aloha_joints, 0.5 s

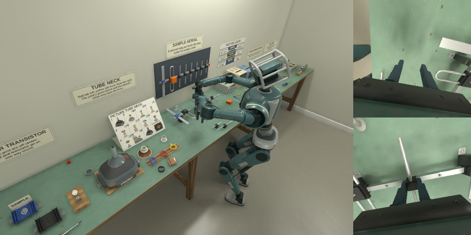R joints 86 25 -93 69 -92 84 -113, 566 -143 105, 1 0 -100, -37 -93 0, 25. L joints 102 33 -111 104 -83 73 -44, 442 118 125, 1 -1 -100, 93 -38 1, 44. Torso joints 350. Base. Camera 63 1354 1113, 35 -72 -60, -90 -44 1
[1.785, 0.569, -1.939, 1.816, -1.456, 1.277, -0.762, 0.40, 1.499, 0.428, -1.622, 1.211, -1.610, 1.469, -1.977, 0.23, 0.350, 0.000, 0.000, 0.000]

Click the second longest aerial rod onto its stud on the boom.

[1.784, 0.568, -1.939, 1.814, -1.456, 1.277, -0.763, 0.40, 1.478, 0.424, -1.629, 1.200, -1.621, 1.448, -1.982, 0.15, 0.350, 0.000, 0.000, 0.000]
